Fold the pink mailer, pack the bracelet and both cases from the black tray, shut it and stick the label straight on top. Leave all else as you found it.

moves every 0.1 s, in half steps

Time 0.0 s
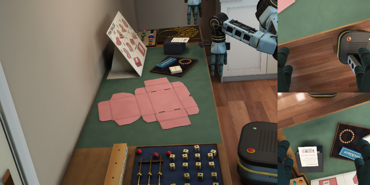C528 R564654746500600500464500407112t519434631i519566631m481566631r481434631e621609795 L575681632500600500536500593112t519566631i519434631m481434631r481566631e634647590

R504498501 L503498500
B500502501
B498507503
R501500499 B497515506
B495523508
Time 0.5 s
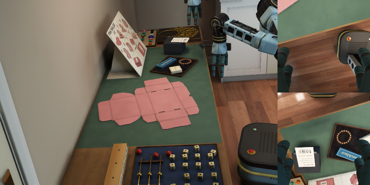C528 R563654741500600500465500406112t519434631i519566631m481566631r481434631e620609792 L575680627500600500535500594112t519566631i519434631m481434631r481566631e635648586

L501502496 B493530511
B491537514
B490543517
R503498500 B489548518
B488552520
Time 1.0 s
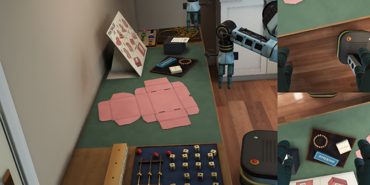C528 R558654711500600500471500404112t519434631i519566631m481566631r481434631e612609768 L577681599500600500530500596112t519566631i519434631m481434631r481566631e639648563

B487556522
B486559523
B486561523
B485562524
B485562524
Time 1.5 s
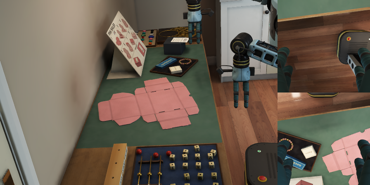C528 R554654667500600500479500402112t519434631i519566631m481566631r481434631e603609730 L583681557501600500521500598112t519566631i519434631m481434631r481566631e647648528

B485562524
B486560523
B487557522
B488553520
B489549519
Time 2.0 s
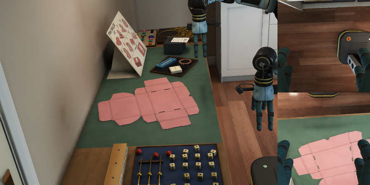C528 R553654626500600500487500401112t519434631i519566631m481566631r481434631e598609692 L591681519500600500513500599112t519566631i519434631m481434631r481566631e658647494

B490544517
B491538515
B492532512
B494525510
B496518507
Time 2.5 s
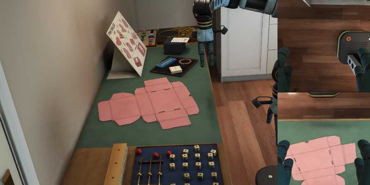C528 R555654602500600500492500400112t519434631i519566631m481566631r481434631e596609668 L598681497500600500508499600112t519566631i519434631m481434631r481566631e667647474

B498510504
hold
hold
hold
hold
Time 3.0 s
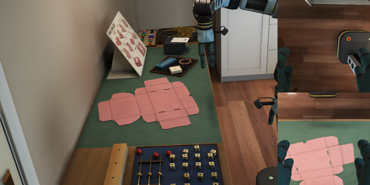C528 R555654601500600500492500400112t519434631i519566631m481566631r481434631e596609665 L599681496500600500508500600112t519566631i519434631m481434631r481566631e668647471

hold
hold
hold
hold
R503502503 L503502503
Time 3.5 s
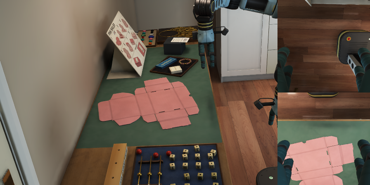C528 R555654601500600500492500400112t519434631i519566631m481566631r481434631e596609665 L599681495500600500508500600112t519566631i519434631m481434631r481566631e668647472

R501514501e500516497 L501514501e500514500
R501530501e500532497 L503530500e499532499
R501544501e500548497 L501544501e497548500
R503546503e500548497 L501544501e497548500
R503536503e500538497 L501534501e499538499
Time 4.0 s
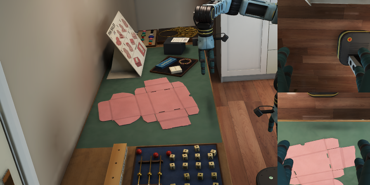C528 R555661600500600500492500400112t519434631i519566631m481566631r481434631e596616665 L599688495500600500508500600112t519566631i519434631m481434631r481566631e668654472

hold
hold
L503500503
hold
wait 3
Le496518504
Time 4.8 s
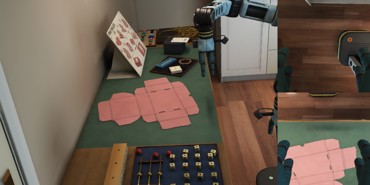C528 R555663601500600500492500400112t519434631i519566631m481566631r481434631e596619665 L599690495500600500508500600112t519566631i519434631m481434631r481566631e668657471

Le487536510
Le485548513
R500500503t500504500i500496500m500496500r500504500 L500498503501500501500t500495500i500505500m500505500r500495500e486548514
R487504513499500504500t500512500i500488500m500488500r500512500 L489498517513502515500t500488500i500512500m500512500r500488500e506538517
R470510524497498511500t500512500 L475500534527504532500t500488500i500512500m500512500r500488500e528538525
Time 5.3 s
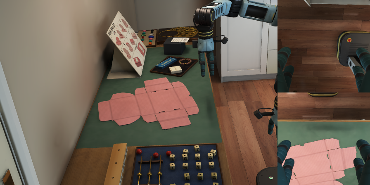C528 R554664601500600500492500400106t519439631i519562632m481562632r481438632e596619665 L598690496498600503508498600106t519561631i519439631m481439631r481561631e666666474

R449516540496496518500t500506501i500495501m500495501r500505501 L458502554547506555500t500489500i500511500m500511500r500489500e553560549
R435520548496496524500t500511501i500482502m500482502r500518502 L445502570558508569500t500489500i500511500m500511500r500489500
R425522555494496525500t500501500i500498500m500498500r500502500 L432500579557510573500t500489500i500511500m500511500r500489500
R421524557496494527500t500513500i500480500m500480500r500520500 L427498585547514569500t500489500i500511500m500511500r500489500e520588582
R420524558496494527500t500497499i500504498m500504498r500496498 L417494589523520554500t500500499i500500499m500500499r500500499e480560543
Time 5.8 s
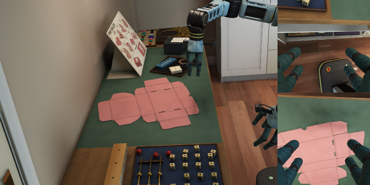C528 R540668611484599497496496400080t519451632i519547633m481547633r481453633e597622672 L585690511457581539523468592071t519543631i519455631m481455631r481545631e676681488

R421526560496494527500t500507500i500491500m500491500r500509500 L409492595499526541500t500493500i500512500m500512500r500489500
R422526558494496528500t500494499i500509498m500509498r500491498 L403488598476528530500t500497500i500503500m500503500r500497500
R422526558494496528500i500507499m500507499r500493499 L401486602466530526500t500496500i500505500m500505500r500495500
R424524557494496528500t500494499 L403486598462530521500t500492499i500512499m500512499r500488499
R427524557494496528500 L406488592462530519500t500499500i500501500m500501500r500499500
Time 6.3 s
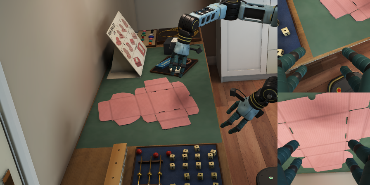C528 R522674623465593492501492400085t519449631i519550632m481550632r481450632e598627679 L563688533448575540549488587058t519537631i519463631m481463631r481537631e654678479

R430524554496494527500e506520523 L406492575462528516500t500501500e346442482
R434522553496496527500 L404494560462526513500e353492532
R435522551497496525500 L396494554460526509500e353522569
R431522555496496527500 L386494556455530506500e350518588
R427526557496494527500 L376496557451532504500
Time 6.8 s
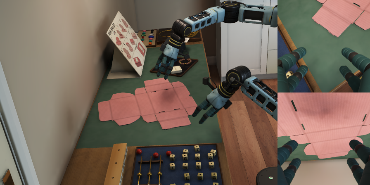C528 R508678633450586488506490401087t519448631i519551631m481551631r481449631e599632683 L543688546449581529564513576059t519538631i519463631m481463631r481538631e620674486

R424528560494494528500 L372496559449534503500
R424530560494494528500 L370496557449534503500
R424528560494496528500 L372496556451534504500
R428526555494496528500 L372496553449534506500
R439522547496498524500 L372498553449534506500
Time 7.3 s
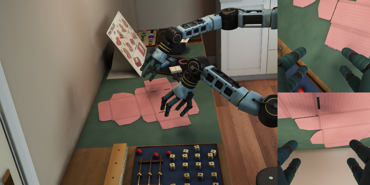C528 R488685647433572482513488402087t519448631i519551631m481552631r481449631e598641682 L511688560453588508581540543059t519538631i519462631m481462631r481538631e594666510

R455518537496498518500 L379498549452532506500
R475508520 L396498543459528504500
R492502509 L422496530467520504500
L458496514482512504500
hold
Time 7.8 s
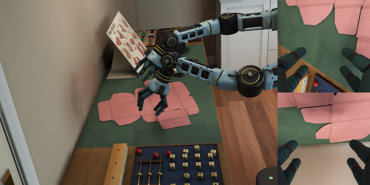C528 R482688652428567480515487402087t519448631i519551631m481552631r481449631e597645678 L490688568452587494586549515060t519538631i519462631m481462631r481538631e584651536

hold
hold
hold
hold
hold
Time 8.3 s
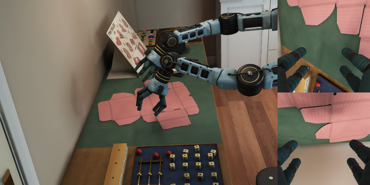C528 R482688652428567480515487402087t519448631i519551631m481552631r481449631e597645678 L489688568450586493585550513060t519538631i519462631m481462631r481538631e584651536

R507496499 L507498499
hold
hold
hold
R504502499501500501500 L504502499
R506522500500500503500 L503520500499500501500
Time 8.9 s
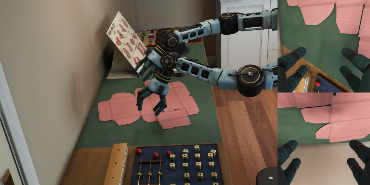C528 R482688652428566480515488402087t519448631i519551631m481552631r481449631e597645679 L490688568450586493585550513060t519538631i519462631m481462631r481538631e584652536

R506544500500500506500 L504544501
R504560501500502506500 L504560501499500504500
R503564500500502506500 L504564501499500504500
R504556499 L503554500
R508544497500500503500 L506542500
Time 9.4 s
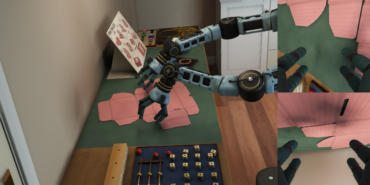C528 R482700652426564481515488402087t519448631i519551631m481552631r481449631e598651678 L490699568449585492584552513060t519538631i519462631m481462631r481538631e585657536

R513526499 L510528501
R517512497501500499500e501498504 L516516504
R527504493503500486500e496486501 L521508498501502490500
R537500486504500470500 L527504493504504479500
R552500479505500455500 L534506483506506469500
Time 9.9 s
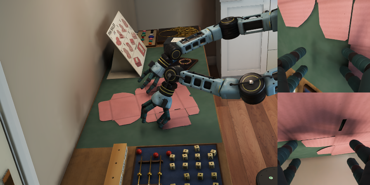C528 R486704652430569482514488402087t518448631i519551631m481552631r481449631e598650679 L493704568453588493587548512059t519538631i519462631m481462631r481538631e586659535

R562500471507500448500 L539508477506508466500
R569502470507500448500 L545508472504508465500
R572502473504502450500 L548508472503508466500
R573502474504504453500 L549508473503508469500
R573502477503504455500 L551506477503508475500r500502499e501500476
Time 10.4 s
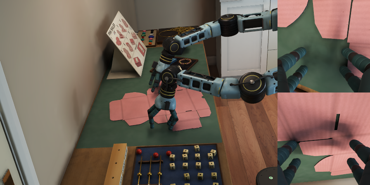C528 R500705646460590486508488401088t518447631i519551631m481552631r481449631e596645676 L502706563476597498597524508059t519537631i519462631m481462631r481537631e586658533

R575504478503504458500 L552504481501508484500
R575502478501504462500 L555502481501508493500
R579502480500506475500e504488524 L556500483500508497500r500500501
R581500484500508486500t501501501 L558500484499508499500r500499501
R583500487500508494500 L558500487499508499500
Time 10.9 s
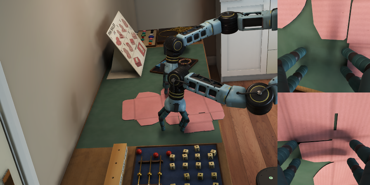C528 R515705642481597488502488401088t518448631i519552631m481552631r481449631e597642679 L512706559483598500598517502059t519537631i519462631m481462631r481539631e589664521

R583498490499508499500 L557500488500510500500
R583500487499508499500 L555500490500510500500
R582500488499508499500t500500499 L557500491500508500500
R582500491499508499500t499500499 L557500494501508499500
R579500494499508499500 L555500496501508499500
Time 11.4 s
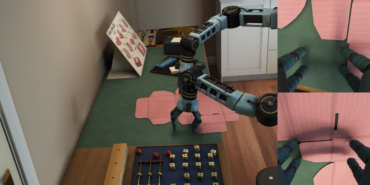C528 R533706639481598489496488401087t519448631i519552631m481552631r481449631e604641693 L525706557482598500598518495059t519538631i519462631m481462631r481537631e595669511

R565498494499508499500 L544500496r500501499
R547496496 L531498497500504500500
R523486497 L514486500
R510476496501500499500t500498501i500503500m500503500r500497500e499484499 L511472500r500501500e497486497
R518476473506500491500 L541448498e504484482
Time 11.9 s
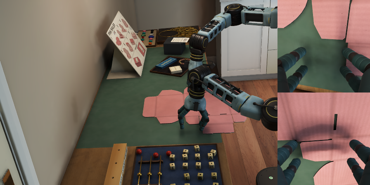C528 R544704638481598490492488401088t518448631i519552631m481552631r481448631e608639697 L532704557483598501598518492059t519538631i519462631m481462631r481538631e597670507

R538482445511500483500t500498500 L581434498e515478459
R551490423514498477500 L616442516e517468446
R555494419515498476500 L636460539e510452450
R549500425514498480500 L646480560e500450466
R544506436510500484500 L650488570e491456486
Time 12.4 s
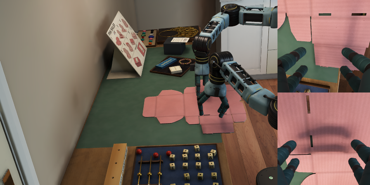C528 R553702623496600500491499400092t518446631i519554631m481554631r481446631e600637686 L555694562481598501598519492060t519538631i519462631m481462631r481539631e600662497

R537514449506500491500 L649496577501496501500e480464509
R530520462 L643500580504492507500e472472526
R518526476 L625508576506488511500e465478541
R510530487 L599510567507488513500e463480548
R504528496 L561508544
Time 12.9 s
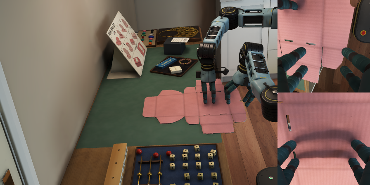C528 R559706615500600502491502400092t518446631i519554631m481554631r481446631e597638679 L584694578474597502597526498060t519538631i519462631m481462631r481539631e594656502

R501524499 L530502521503496503500
R503518500
hold
hold
hold
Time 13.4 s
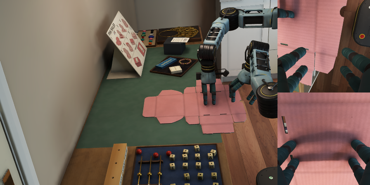C528 R559708615499600500491500400092t518445631i519554631m481554631r481446631e597640680 L588694580473596502596527500060t519538631i519462631m481462631r481539631e592655505

Rt501501500 L500500500
L499502501
Rr500501500 L496502501
hold
Rt500501501
Rr500501499
